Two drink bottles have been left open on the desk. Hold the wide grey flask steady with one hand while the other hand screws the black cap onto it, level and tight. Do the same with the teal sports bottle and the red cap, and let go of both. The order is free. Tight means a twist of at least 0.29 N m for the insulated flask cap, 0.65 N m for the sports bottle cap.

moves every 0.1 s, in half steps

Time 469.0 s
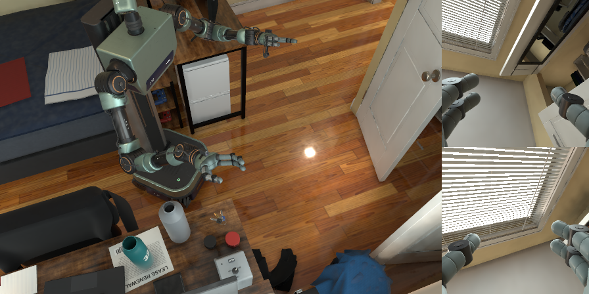C556 R494728377566460437574518565079t500451646i512548647m488548647e392795434 L555739546559457432580540544079t500549645i512452647m488452647e464790636

R508594477557516511500 L515510508473494532500
R510594487557514513500 L519514511472492536500
R514600498558512517500 L517518509467492541500
R517608511559508523500 L517524505460492546500
R518608525560504530500 L518528499457492552500
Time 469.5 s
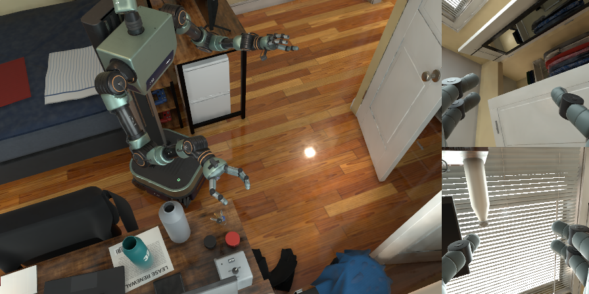C556 R498758376561511421579496561079t500451646i512548647m488548647e402799444 L561745548579466450553580529079t500549645i512452647m488452647e461799626

R519608535561500536500 L517534493454494560500
R518594541558494542500 L514538486456494562500
R514582543556488545500 L514540478458494562500
R507568531553484549500 L513544466459496564500
R497554506547484550500 L513546457465496565500
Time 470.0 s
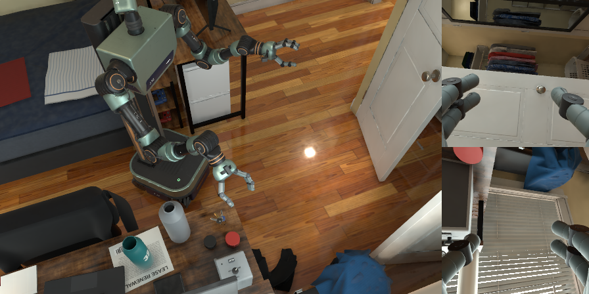C556 R502783386549570448575497566079t500451646i512548647m488548647e416793445 L566758542592500461497600492079t500549645i512452647m488452647e460807602

R485544467541486549500 L510548449473496569500
R473544437536488542500 L507550440481496570500
R466556418530494531500 L502548436491496571500
R467572416521500522500 L494544436499496571500
R472590431512502512500 L488532448503498559500
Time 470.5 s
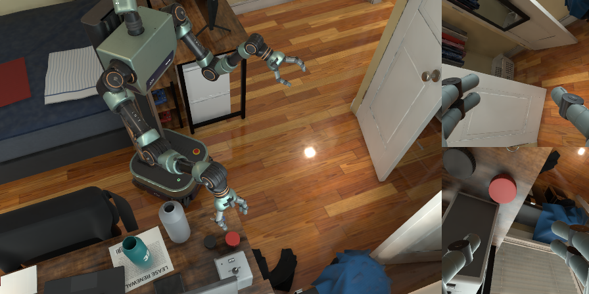C556 R495801368526593474571500570079t500451646i512548647m488548647e421775430 L567772525577552463438576480079t500549645i512452647m488452647e471800573

R483596457507502505500 L485518465504500539500
R488582476 L490506486503500521500
R493556491 L496500499
R496530499
hold
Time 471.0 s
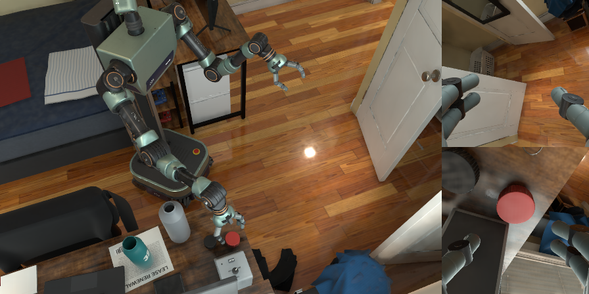C556 R493818363524594476572500570079t500451646i512548647m488548647e419775429 L565774521569563464429568481079t500549645i512452647m488452647e475795566

hold
hold
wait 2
R497494506 L497496506
hold
hold
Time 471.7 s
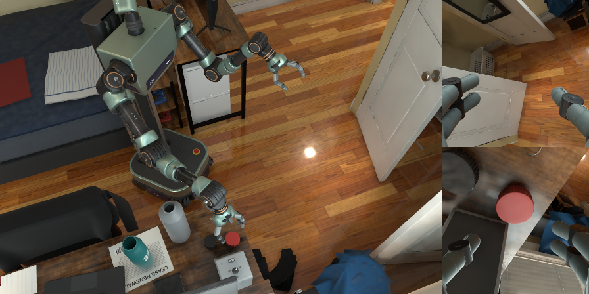C556 R493817363524594475572500570079t500451646i512548647m488548647e419776429 L565774522569563464429568481079t500549645i512452647m488452647e475795566

hold
R500520500
R500544500t500504500i500497500m500497500
R500560502t500502500i500498500m500498500
R498558502t500504500i500496500m500496500
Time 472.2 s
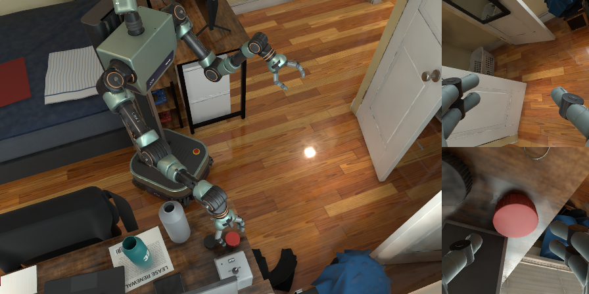C556 R493828363524594476572500570075t500454646i512546647m488546647e419777430 L565774522569563464429568481079t500549645i512452647m488452647e475795567

R498552502t500498500i500499500m500499500
R498538502t500499500
R500518502i500501500m500501500
R497504504
hold
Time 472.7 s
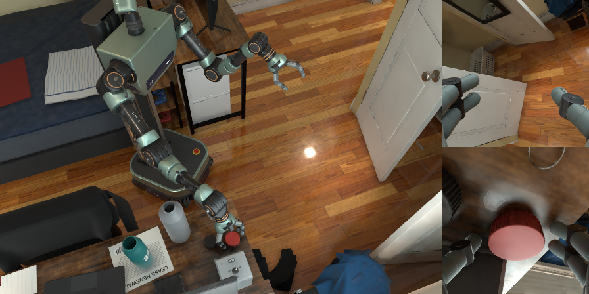C556 R493835363524594475572500570075t500453646i512545647m488545647e420777431 L565774522569563464429568481079t500549645i512452647m488452647e475795566

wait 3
Rt500504500i500495500m500495500
hold
Rt500504500i500495500m500495500
Rt500504500i500495500m500495500
Rt500504500i500495500m500495500
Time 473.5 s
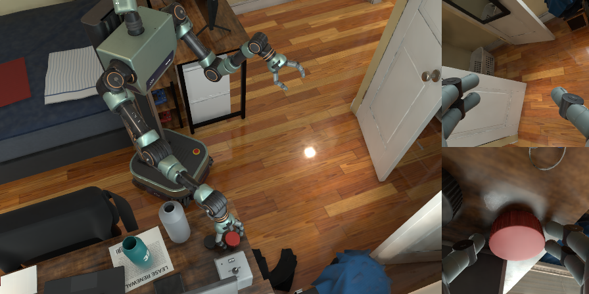C556 R493835363524594475572500570065t500458646i512540647m488540647e420777431 L565774522569563464429568481079t500549645i512452647m488452647e475795566

Rt500505500i500495500m500495500
Rt500505500i500495500m500495500
Rt500505500i500495500m500495500
Rt500505500i500495500m500495500
Rt500501500i500499500m500499500
Rt500507498i500496499m500496499
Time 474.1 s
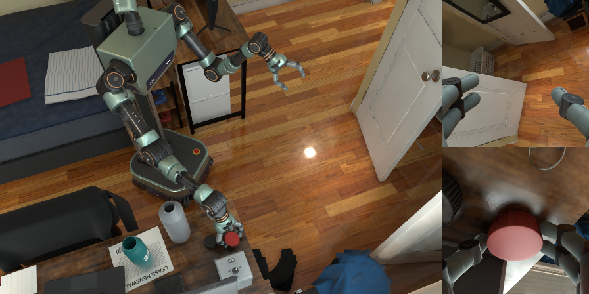C556 R493835363524594475572500570054t500463646i512534647m488534647e420777431 L565774522569563464429568481079t500549645i512452647m488452647e475795566

Rt500514497i500491498m500491498
Rt500518495i500487497m500487497
Rt500517496
Rt500517496i500486497m500486497
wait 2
R500494502 L500496502
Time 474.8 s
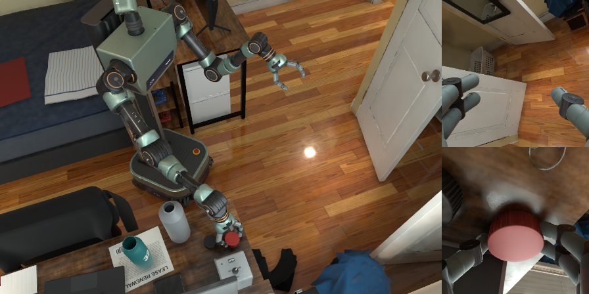C556 R493835363524594475572500570051t500465645i512533646m488533646e420777431 L565774522569563464429568481079t500549645i512452647m488452647e475795566

R500488502e508482499 L500488502e502490500
R498478502e506474501 L497478504e502480502
R497468504e506466501 L497470504e502470502
R495460503e506458501 L497464504e502462500
R497454504e506452501 L498454502e502456498
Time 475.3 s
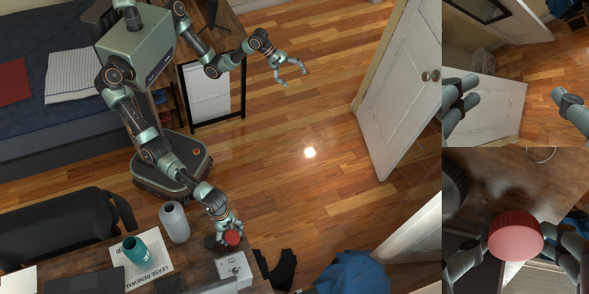C556 R493829363524594475572500570051t500465645i512533646m488533646e420771431 L565768522569563464429568481079t500549645i512452647m488452647e475789567

R498446502e506450499 L498448502e507452497
R498444502e504452499 L500446502e509452497
R498452502e506454499 L500454502e504456499
R497454504e506454501 L498454502e504456499
R499452504e506452501 L498454502e502456498
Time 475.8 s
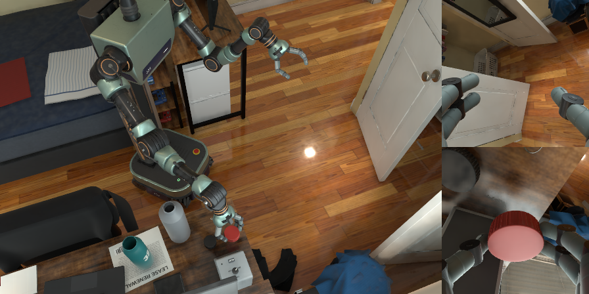C556 R493816363524594475572500570051t500465645i512533646m488533646e420759431 L565755522569563464429568481079t500549645i512452647m488452647e476776566

R497456504e506452501 L498456502e502456500
R497456504e506452501 L497458504e502458502
R497454504e506452501 L497458504e502458500
R499452504e506450499 L500454502e504454501
R497454504e506452499 L500454502e504454499
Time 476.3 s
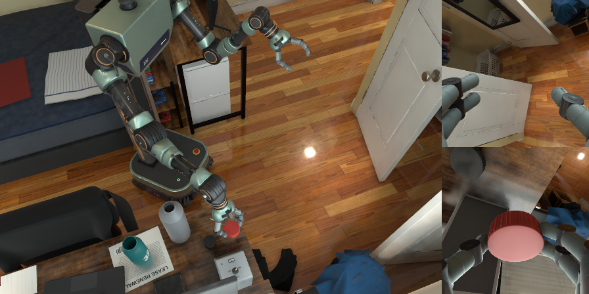C556 R493804363524594475572500570051t500465645i512533646m488533646e420748431 L565743522569563464429568481079t500549645i512452647m488452647e476765566

R498456502e506452499 L498456502e502456500
R498456502e506452499 L497458504e502458500
R497454504e506452499 L498456502e502458500
R497452504e506452501 L500456502e502456500
R497452504e506450499 L498454502e504454501
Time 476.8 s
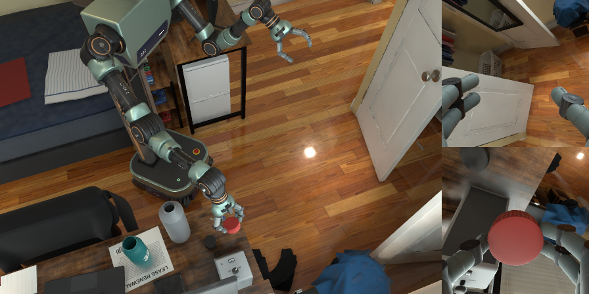C556 R493792363524594475572500570050t500465645i512533646m488533646e420736431 L565731522569563464429568481079t500549645i512452647m488452647e476753566

R497454504e506450499 L497456504e502456500
R497454504e506450499 L497454504e502454500
R497454504e506450499 L499454504e504454501
R497452504e506450499 L500452502e504454499
R497454504e506452499 L498456502e502456498
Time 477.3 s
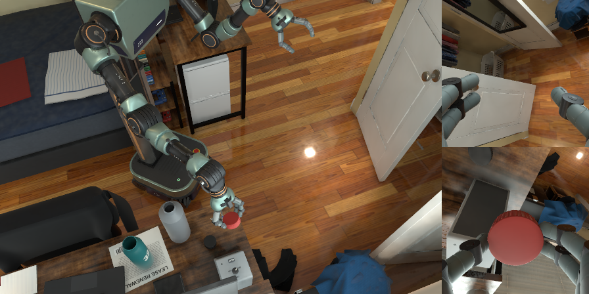C556 R493780363524594475572500570050t500465645i512533646m488533646e420724431 L565719522569563464429568481079t500549645i512452647m488452647e476741566

R498458502e508450499 L498460502e500458500
R498468502e508450501 L497470504e495464503
R497478504e508466501 L497480504e497476504
R497486504
hold
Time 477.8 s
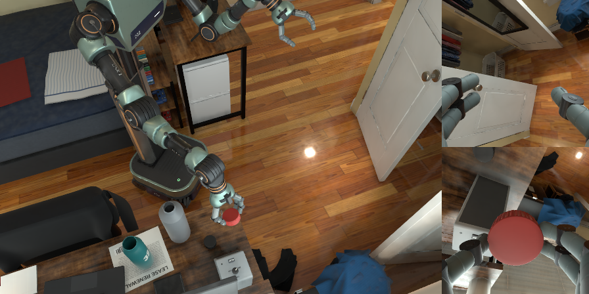C556 R493774363524594475572500570050t500465645i512533646m488533646e420715431 L565713522569563464429568481079t500549645i512452647m488452647e475733567

hold
hold
hold
R475482504508508501500
R449470500516514502500
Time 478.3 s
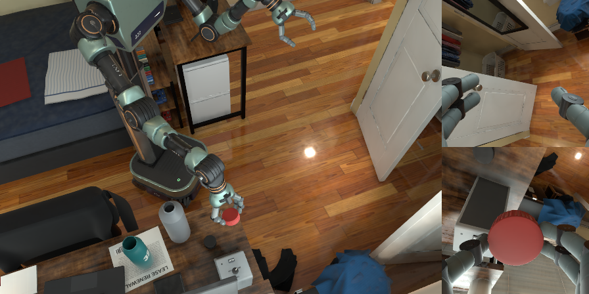C556 R492773363523595477573499568050t500465645i512533646m488533646e419716431 L565713522569563464429568481079t500549645i512452647m488452647e475734567

R419466487520522499500
R395468475521532495500
R380468467519536493500
R380468463513536492500
R380468463509538493500
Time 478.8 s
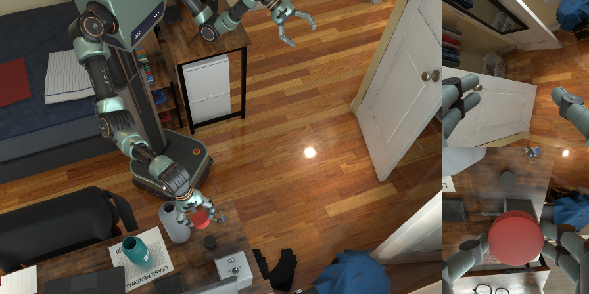C556 R464764356522596486589485543050t500465645i512533646m488533646e396719421 L565713522569563464429568481079t500549645i512452647m488452647e475734567

R380472467505540497500
R381478471500542502500
R379486473497546506500
R378498475494548509500
R380508475492548513500
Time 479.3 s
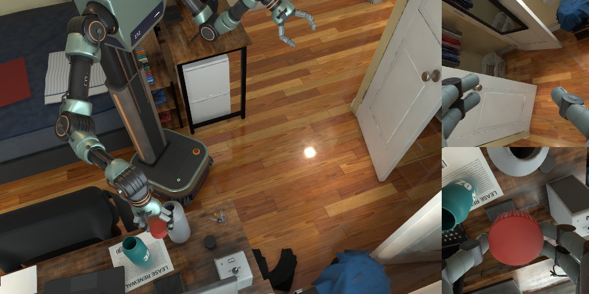C556 R431761347513597478599488503050t500465645i512533646m488533646e366711414 L565713522569563464429568481079t500549645i512452647m488452647e475733567

R384512476489546517500
R390514477489544519500
R416510483490534515500
R443506489492524511500
R468500497495512507500
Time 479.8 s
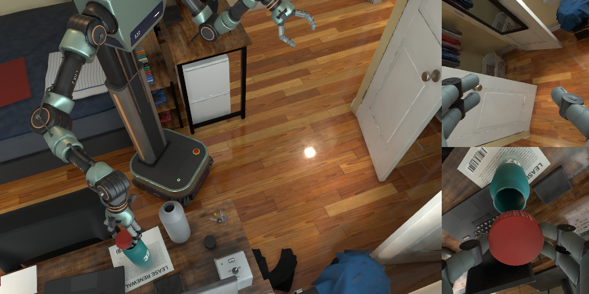C556 R406765340490594468595500469050t500465645i512533646m488533646e353703413 L565713522569563464429568481079t500549645i512452647m488452647e475733567

hold
R497496504
hold
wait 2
R497498506
hold
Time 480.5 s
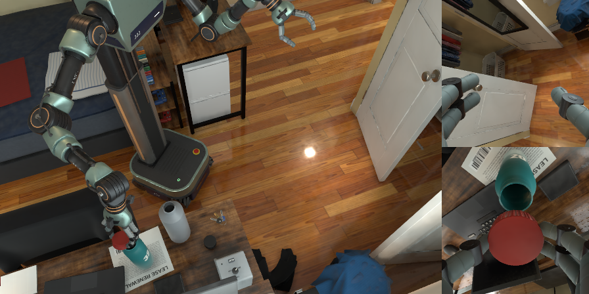C556 R404765340488594468595501468050t500465645i512533646m488533646e353702413 L565713522569563464429568481079t500549645i512452647m488452647e475733567

hold
hold
R501512508509500493500
R504530515518500487500
R503540517522500487500
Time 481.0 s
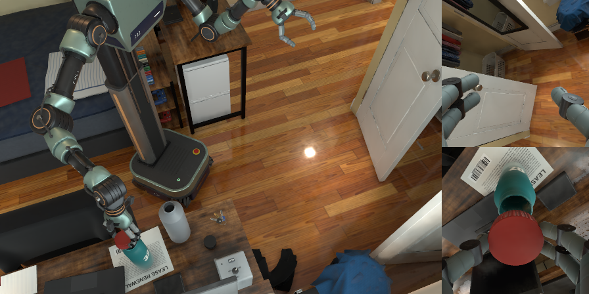C556 R405770342494597476595498468050t500465645i512533646m488533646e353704414 L565713522569563464429568481079t500549645i512452647m488452647e475733567

R504544515522500487500
R504536511514500490500
R501524508
R499512506502500498500
R498504502500500500500
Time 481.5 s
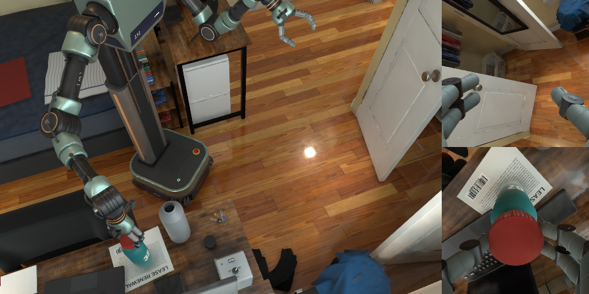C556 R406778344500599486594496467050t500465645i512533646m488533646e358709415 L565713522569563464429568481079t500549645i512452647m488452647e475733567

R496498497
R494498497500500500500
R496500497
R498500500504500499500
R498500502509500497500
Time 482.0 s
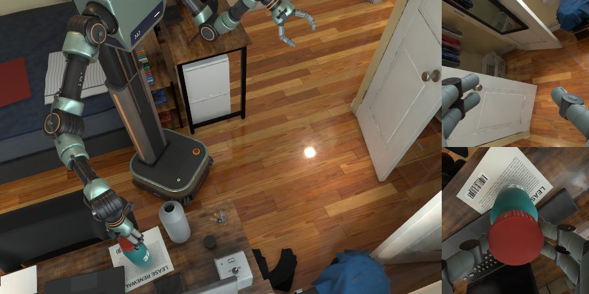C556 R405779342500599488594496467050t500465645i512533646m488533646e360710415 L565713522569563464429568481079t500549645i512452647m488452647e475733567

R498502502511500496500
R498502502511500496500
R498502502511500496500
R499500504
R499498504502500500500
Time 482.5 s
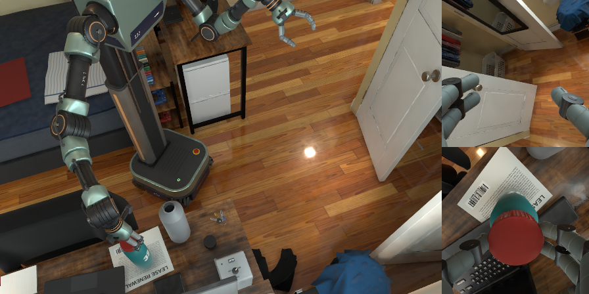C556 R405780342503600497594496467050t500465645i512533646m488533646e365711414 L565713522569563464429568481079t500549645i512452647m488452647e475733567

hold
hold
R497500504502500498500
R497504504
R499508504502500498500
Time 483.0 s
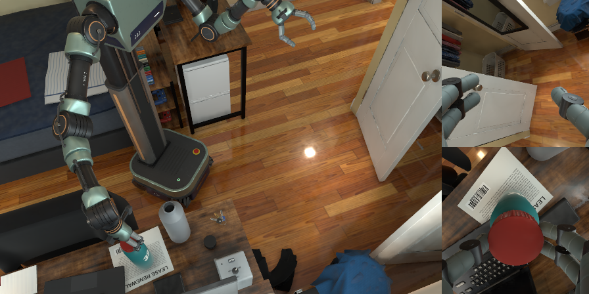C556 R405781342504600498594496467050t500465645i512533646m488533646e367711414 L565713522569563464429568481079t500549645i512452647m488452647e475733567

R499508504
R499506504
R497502504
R497500504
hold
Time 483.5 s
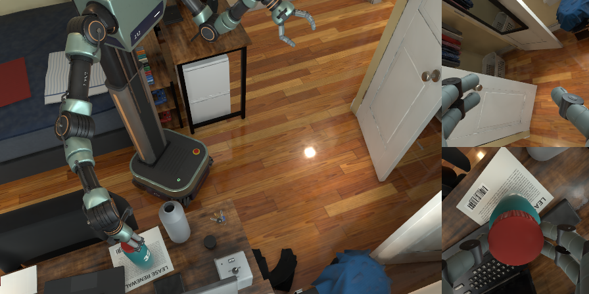C556 R405783342504600499594496467050t500465645i512533646m488533646e368711414 L565713522569563464429568481079t500549645i512452647m488452647e475733567

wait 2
R499498504t500512498i500489498m500490498
R499496504t500504500i500496500m500496500
Rt500499500i500501500m500501500
R497490504t500498500i500502500m500502500
R498468510500498502500t500497500i500503500m500503500
R499446520501494506500t500496500i500504500m500504500
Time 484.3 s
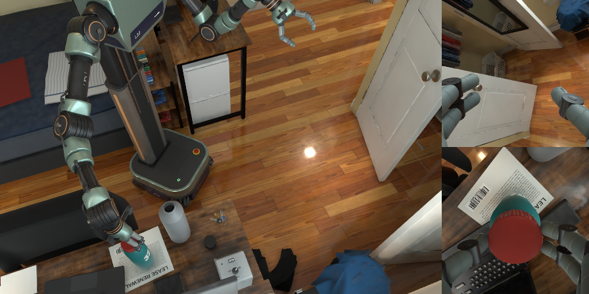C556 R406780343503600499594496467056t500462645i512535646m488535646e367711414 L565713522569563464429568481079t500549645i512452647m488452647e475733567

R494446554503478519500t500488500i500512500m500512500
R487468585503464531500t500481500i500519500m500520500
R471520593494456540500t500481500i500521500m500522500 L499498504
R456570584481454544500t500486500i500515500
R452596563468456535500
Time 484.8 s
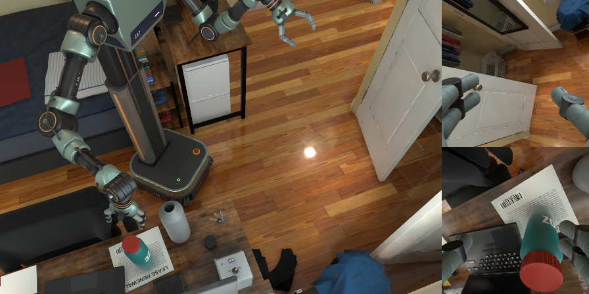C556 R399780361475596490597525498100t500441646i512558647m488558647e353712418 L565713522569563464429568481079t500549645i512452647m488452647e475733567

R452598545456458525500
R465578531450462510500
R478558521446464496500
R498536512447468479500
R515518508449472466500
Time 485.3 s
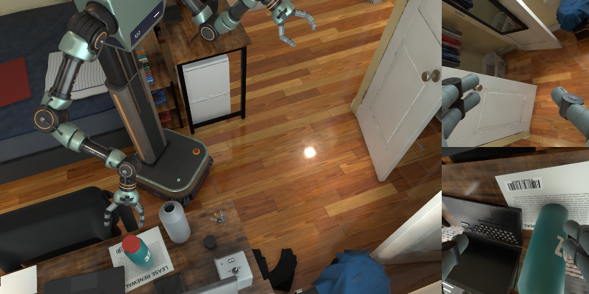C556 R392800368482578439593534516106t500438646i512560647m488561647e337721434 L565712522569563464429568481079t500549645i512452647m488452647e475733567

R528504500456480457500
R535498497465488450500
R530494492479494456500
R517494493489498470500
R507496497494500485500
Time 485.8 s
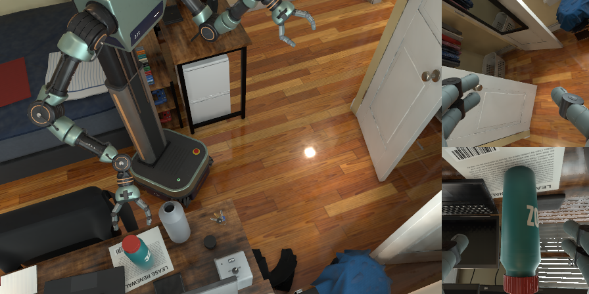C556 R400800366515558420598502520106t500438646i512560647m488561647e331723442 L565713522569563464429568481079t500549645i512452647m488452647e475733566

hold
hold
hold
hold
R500498500
R500498498
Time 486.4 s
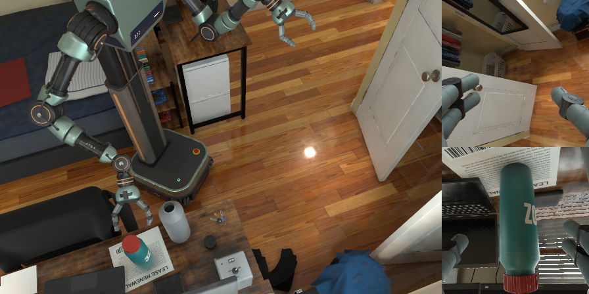C556 R401800365516557420598500520106t500438646i512560647m488561647e331723442 L565712522569563464429568481079t500549645i512452647m488452647e475733566

hold
R498496502
hold
hold
R508512477t500505500i500497500m500496500
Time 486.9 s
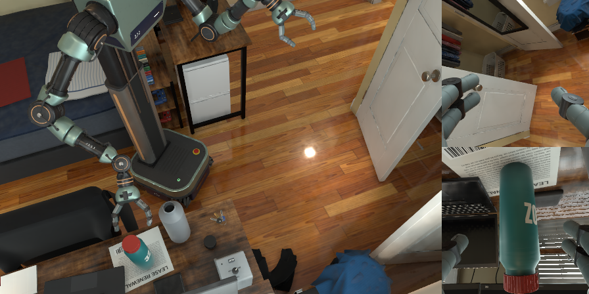C556 R401800365516557420598500520106t500438646i512560647m488561647e331723442 L565712522569563464429568481079t500549645i512452647m488452647e475733566

R514526450t500506500i500496500m500495500
R518528434i500496500m500495500
R519524432i500496500m500495500
R516518438i500496500m500495500
R510510451t500502500i500496500
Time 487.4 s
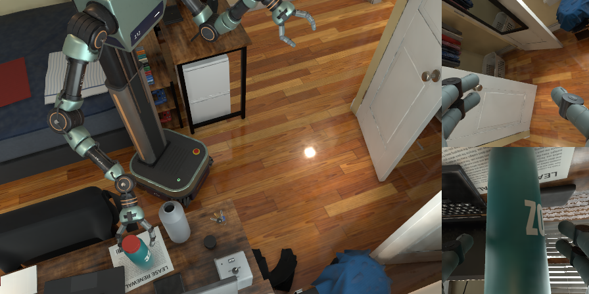C556 R406807347516557420598500519093t500444646i512554647m488553646e345732440 L565713522569563464429568481079t500549645i512452647m488452647e475733566

R504502474t500503500i500496500
Rt500503500
Rt500501500m500497500
Rt500506500i500495500m500493500
Rt500504500m500496500
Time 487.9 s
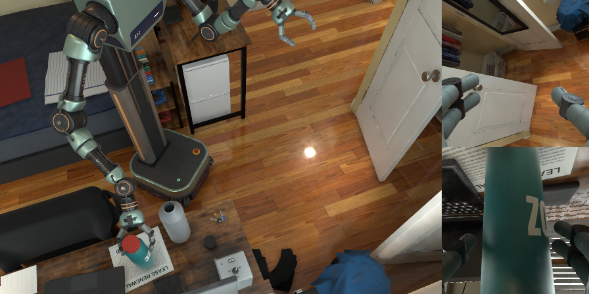C556 R406808345516557420598500520083t500449646i512549647m488548646e348733439 L565712522569563464429568481079t500549645i512452647m488452647e475733567

R500496500t500504500
R501496496t500502500
Rt500501500i500498500m500497500
Rt500506500i500494500m500493500
Rt500501500i500499500m500499500
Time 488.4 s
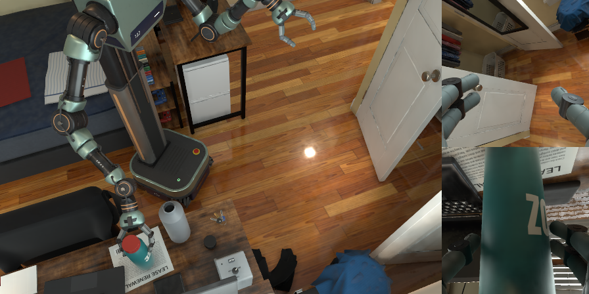C556 R406808344516557420598500520073t500453646i512544647m488544646e349733439 L565713522569563464429568481079t500549645i512452647m488452647e475733567

Ri500501500m500502500
Ri500503500
Rt500503500i500496500m500495500
Rt500505500m500495500
Rm500495500
Rt500499500i500495500m500500501
Ri500499500m500501500
Rt500510499i500493499m500492499
Rt500522497i500485498m500484498
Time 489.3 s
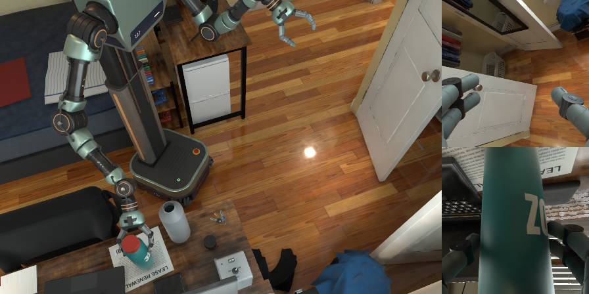C556 R406808344516557420598500520070t500455646i512541647m488542647e349733439 L565713522569563464429568481079t500549645i512452647m488452647e475733567

Rt500529494i500479496m500478496
R500492502m500479497
R502468500t500528494i500477496m500477496
R509438497
R523408494500498500500
